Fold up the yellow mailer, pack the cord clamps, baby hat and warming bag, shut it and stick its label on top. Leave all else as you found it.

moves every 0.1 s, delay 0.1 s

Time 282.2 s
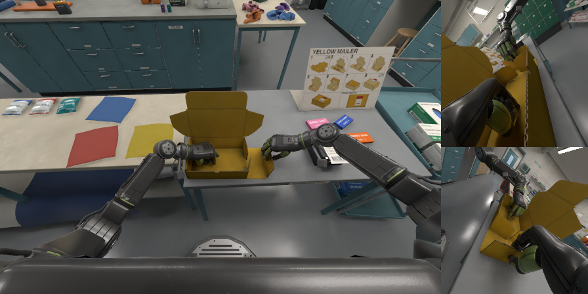C553 R550643340475597504405474516003t515538623i521554623m504557624r487558622l473562610e614587272 L490654341531595510410532471000t521456580i517452625m506457574r490460566l478462560e420618266 E500554

Li499496501
hold
R495495500499500496500
R488489500498500489500 Li499497501
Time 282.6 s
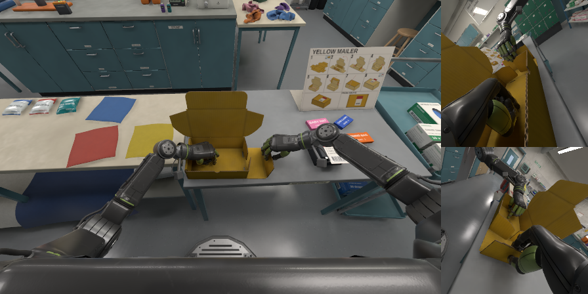C553 R550643340477597504404476516003t515538623i521554623m504557624r487558622l473562610e614586273 L490653341531595510410532471000t521456580i517452625m506457574r490460566l478462560e420618266 E500554

R483484501497500484500
R480484500496500482500 Li499497501
R479485500496500482500 Li499496501
R478486500497501482500
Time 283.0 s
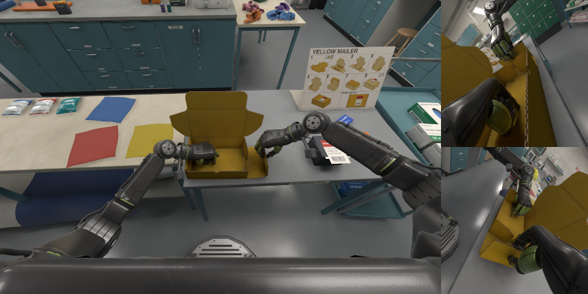C553 R543637340502600499401502516003t515537624i521554623m504557624r487557622l473562610e611581282 L490654341531595510410532471000t521456580i517452625m506457574r490460566l478462560e420618266 E500554

R477487500497501482500
R476490500497500481500 Li499495501
R475492500497500481500 Li499494502
R474494500497501482500
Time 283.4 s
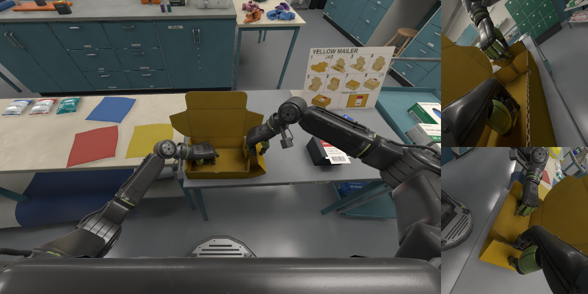C553 R535632341530595495406530515004t515536624i521554623m504557624r487557622l473563610e600578295 L490654341531595510410532471000t521456580i517453624m506457574r490460566l478462560e420618266 E500554

R474496500497501482500
R474499500497501482500
R479500500497501485500 Li499495501
R487501500498500491500
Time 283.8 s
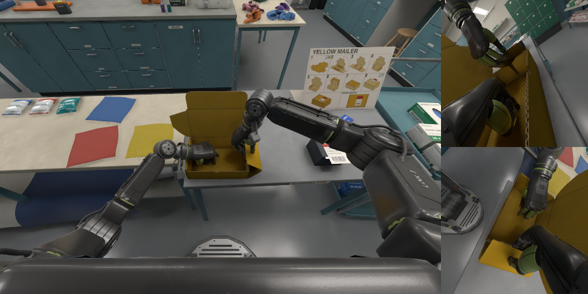C553 R527631341553584491417553514005t514535624i521554623m504557624r487556622l473563610e584575306 L491654341531595510410532471000t521456580i517451625m506457574r490460566l478462560e420618266 E500554

R499501500500500501500e500498501 Li499496501
R511500499502501511500 Li499494502
R519499499503501517500
R522500499503501519500 Li499495501
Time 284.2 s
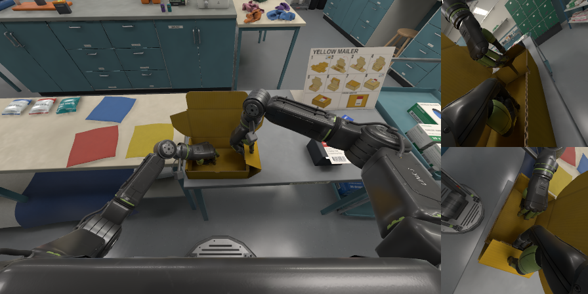C553 R529631341544589492412545515005t514535624i521554623m504557624r487556622l473563610e591575303 L491654341531595510410532471000t521456580i517451625m506457574r490460566l478462560e420618266 E500554

R519500499503501517500 Li499496501
R513501500502500512500
R509501500501500509500t502510497 Li499494502
R507501500501501507500t501505499i500503501m500502501r500502500l499499499
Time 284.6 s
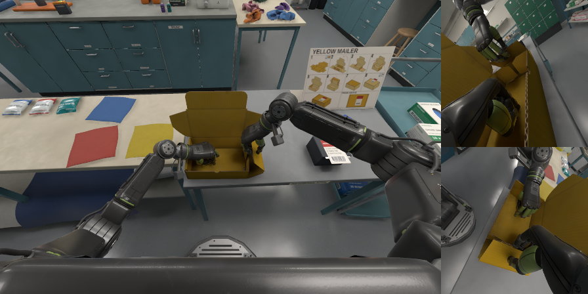C553 R535632341527596495405527516005t514536624i521554623m504557624r487556622l473563610e601577295 L490654341531595510410532471000t521456580i517452625m506457574r490460566l478462560e420618266 E500554

R506501500502501506500t501496500i500510502m500507501r500508500l500503499 Li499495501
R507502500501501505500t501493501i500511502m500508501r500508500
R505498500501501505500t501488501i500512501m500510501r500510500l499508500 Li499497501
R500490500501500505500t500491500r500507500 Li499497501
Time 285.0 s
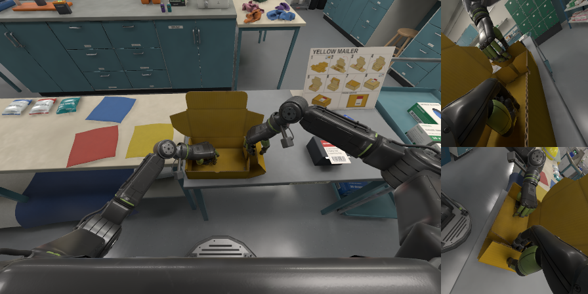C553 R537632341519598497403519517022t515528625i521565626m504566625r487565622l473567609e605578291 L491653341531595510410532471000t521456580i517451625m506457574r490460566l478462560e420618266 E500554

R494479499501500505500t500491500i500509500m500508500r500509500l500509500 Li499497501
R490469499501500504500l500506500 Li499496501
R492473500501501507500 Li499495501
R500488500502501512500
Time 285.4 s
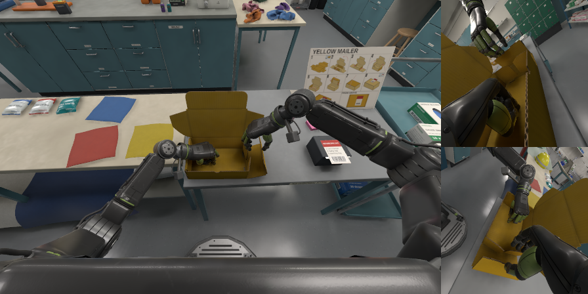C554 R534622341511599498402511518039t515520625i521574626m504573625r487574622l473576609e607576290 L491654341531595510410532471000t521456580i517452624m506457574r490460566l478462560e420618266 E500554

R510502500503502516500m500501500 Li499494502
R515509500504502518500
R516512500504502518500
R516513501504503518500e514509473 Li499496501
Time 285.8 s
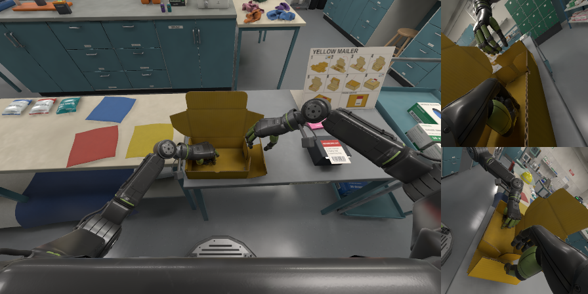C553 R538625341486599504403485520040t515519625i521574626m504574625r487574622l472577609e614580279 L490653341531595510410532471000t521456580i517452625m506457574r490460566l478462560e420618266 E500554

R515513501504503518500 Li499496501
R515513501504503518500
R515514501504502518500 Li499497501
R516514501504502518500
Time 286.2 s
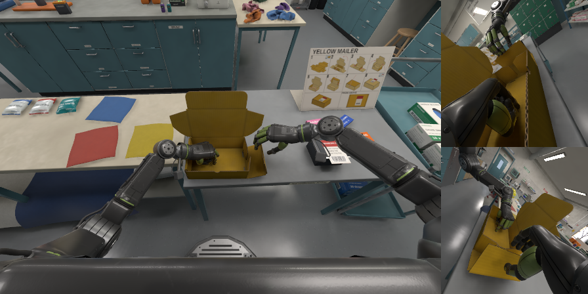C553 R543630342460591510412459522040t515519625i521574626m504574625r487574622l472577609e616586269 L490653341531595510410532471000t521456580i517452625m506457574r490460566l478462560e420618266 E500554

R515514500504502518500
R514514500505502518500 Li499496501
R511511500504502514500
hold
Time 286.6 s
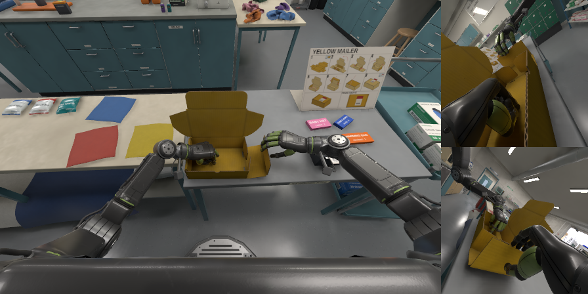C553 R549635342439577517426436521040t515519625i521574626m504574625r487574622l472577609e613596263 L490653341531595510410532471000t521456580i517452624m506457574r490460566l478462560e420618266 E500554

hold
R499499501 Li499495501
hold
Li499494502
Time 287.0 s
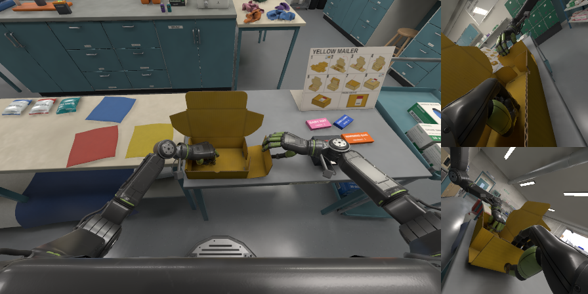C553 R549635342438577518426436521040t515519625i521574626m504574625r487574622l472577609e612596263 L490654341531595510410532471000t521456580i517453624m506457574r490460566l478462560e420618266 E500554

Rt500488500i500512500m500512500r500512500l500512500 Li499495502
Rt500476500i500524500m500521501r501522500l500519498 Li499494502
Rt500472498i500529498m500526500r501526500l500522494 Li499495501
Rt500480498i500519498m500520499r500518499l500513495 Li499496501
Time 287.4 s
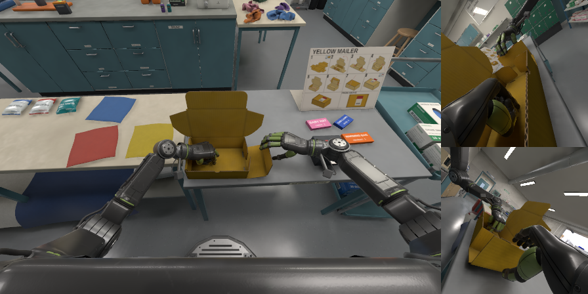C553 R549635342438577518426436521084t515498625i521598626m504595626r488596622l472596607e613596263 L490653341531595510410532471000t521456580i517452625m506457574r490460566l478462560e420618266 E500554

Rr500510499l500509495
Rr500505499l500504498 Li499494502
Rr500503500
Rm500501500 Li499494502
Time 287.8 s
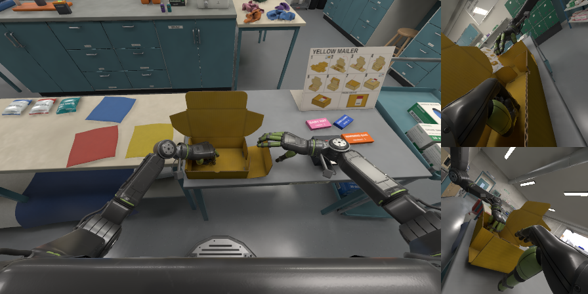C553 R549635342438577518426436521096t515488623i521606624m504606625r488606621l472604603e612596263 L490653341531595510410532471000t521456580i517452625m506457574r490460566l478462560e420618266 E500554

Li499495501
R491508499500502501500
R476523498501506504500 Li499495501
R466523498501506505500e483521495 Li498491502
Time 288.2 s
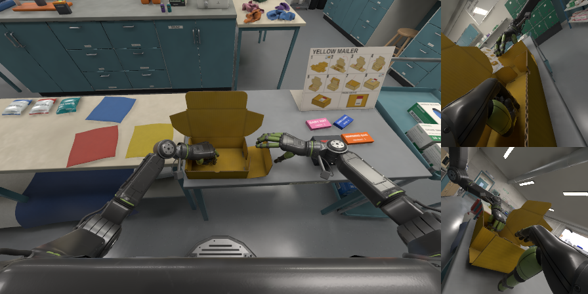C553 R544640342437575520429434523096t515488623i521606624m504606625r488607622l472604602e610600261 L490653341531595510410532471000t521456580i517451624m506457574r490460566l478462560e419618266 E500554

R466504499502501505500e487513502 Li499497501
R472486500502497503500e494503507
R479479501501496502500e499497508
R483481501500495501500t501503501 Li499498501
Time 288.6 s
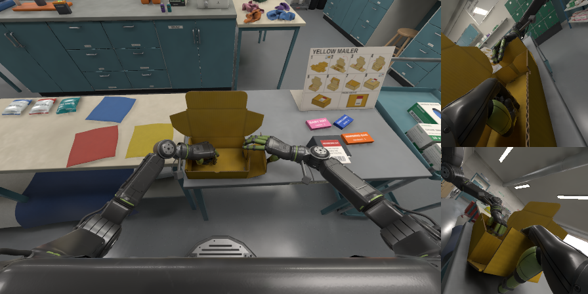C553 R533637342433571521432430521096t514485622i521606624m504606625r488607622l472605602e607602263 L490653341531595510410532471000t521456580i517451624m506457574r490460566l478462560e420618266 E500554

R484485502500493500500t501504502
R484488503500492500500t500505502 Li498493502
R485490503500492500500 Li499495501
R488494502500492500500t500505502i500498501m500499500r500494500l500496502 Li499496501
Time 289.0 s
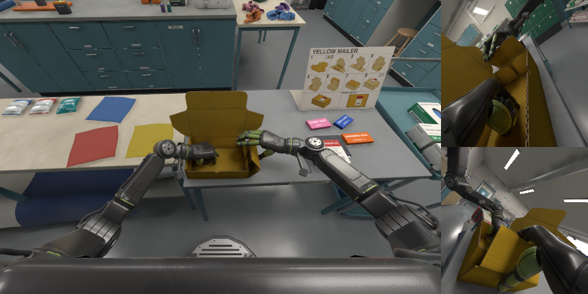C553 R526632342431571514430430513096t516487623i521606624m504606625r488607622l472605602e604601269 L490653341531595510410532471000t521456580i517451624m506457574r490460566l478462560e420618266 E500554

R491497502500493500500t500514503i500493502m500496500 Li499495501
R492499502500494500500t500526505i500488504m500493501l500497502 Li500502500
R493501502500495500500t499530504i500486503m500492501 Li500503499
R493501502500496500500t499515502i500494501m500497500 Li499499500
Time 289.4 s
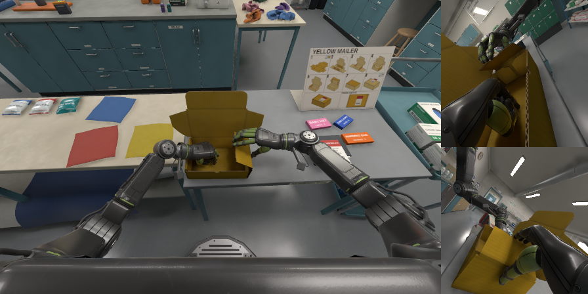C553 R523632343430571507429430507076t516505627i521593628m504600626r488601622l472601604e601601274 L490653341531595510410532471000t521456580i517452624m506457574r490460566l478462560e420618266 E500554

R494501501500496500500t499504500m500498500r500496500l500497502 Li500502499
R494501500t499497499i500508498m500501499 Li500499500
R496502499t499495499i500510498m500502500
R497503499m500502500 Li501505498
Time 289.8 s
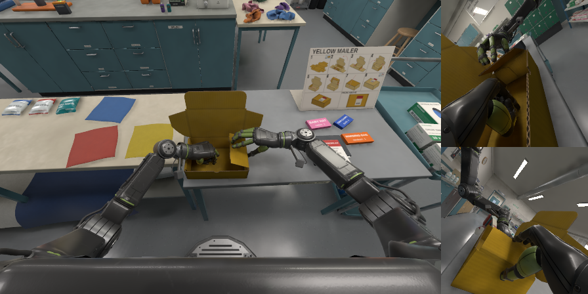C553 R522632343430572504429430505079t516501626i521592628m504599625r488597622l473596606e599601276 L490653341531595511410532470000t521456580i517453624m506457574r490460566l478462560e420618266 E500554

R498504499t499500500i500505499m500499500r500498500l499500500 Li500501500
R499504500i500502499 Li501507497
R500503500m500499500 Li501505498
R499502499 Li501506498
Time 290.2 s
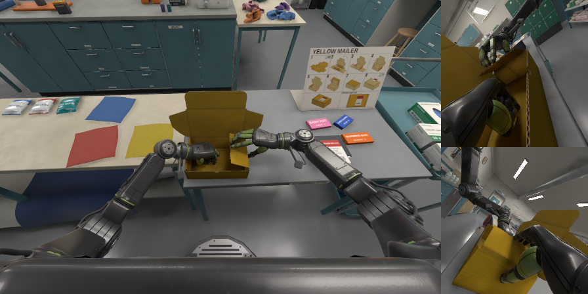C554 R522634343430572504429430505082t515500626i521594628m504599625r488596622l472595607e598602276 L491653341531595511410533470000t521456580i518454623m506457574r490460566l478462560e420618266 E500554

R499502499 Li501506498
R499502499 Li501508497
R499503499 Li502510495
hold
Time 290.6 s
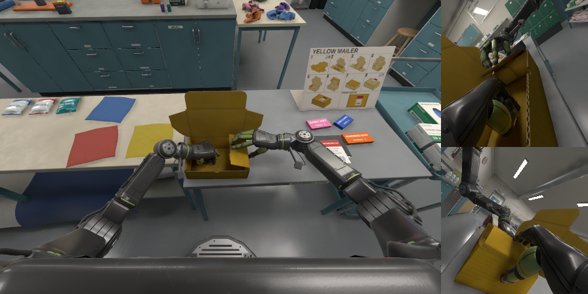C554 R522635343430571505429430505081t515500626i521593628m504599626r488596622l472595607e598602276 L491653341531595511410533470000t521456580i518455623m506457574r490460566l478462560e420618266 E500554

hold
hold
Li502510495
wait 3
R498500500500499500500
hold
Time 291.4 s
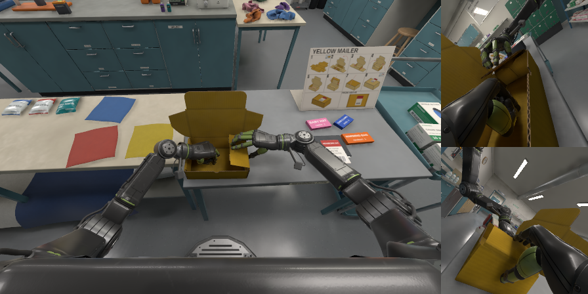C554 R522635343430572504429430504081t515500626i521593628m504599626r488596622l472595607e597602276 L491653341531595511410533470000t521456580i518456623m506457574r490460566l478462560e420618266 E500554

hold
hold
R498499500
R498499500500500499500
hold
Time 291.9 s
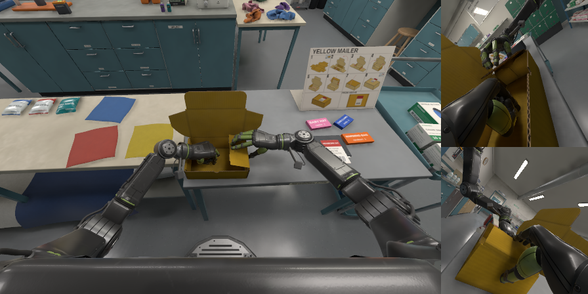C554 R522635343431572504428431504081t515500626i521593628m504599626r488596622l472595607e597602276 L491653341531594511410533470000t521456580i518456623m506457574r490460566l478462560e420618266 E500554

hold
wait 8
R497498499t500501500i500505499r500501500l500502499
R495497500t500495499i500508498m500503500r500505500l500505498
R495496500t500491498i500511497m500506500r500509500l500507496
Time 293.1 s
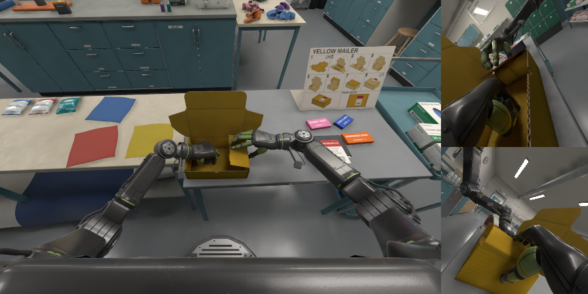C554 R522635343431572504428431504084t515498626i521595627m504599626r488596622l472595607e597602277 L491653341531594511410533470000t521456580i518456623m506457574r490460566l478462560e420618266 E500554

Rt500490498i501509498m500507500r500509500l500507496
R497497499t500493498r500506500l499507496
Rt500499500i500501500m500499500r500499500l499504498
hold
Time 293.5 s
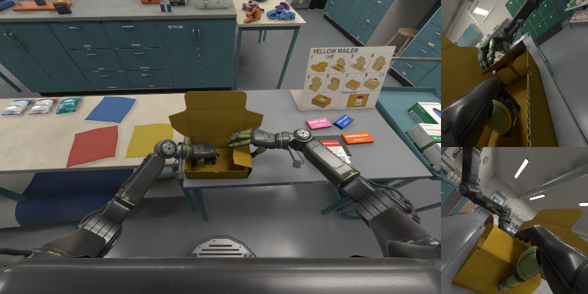C554 R520634343431572504428431504096t515486622i521604625m504606626r488606622l473601604e597602277 L491653341531594511410533470000t521456580i518456623m506457574r490460566l478462560e420618266 E500554

R499500499t500501501i500496501m500496500r500495500l499499501
Rt500503501i500499501m500501500r500495500l500497502
R499500499t501510503i500497501m500499500
R500501499
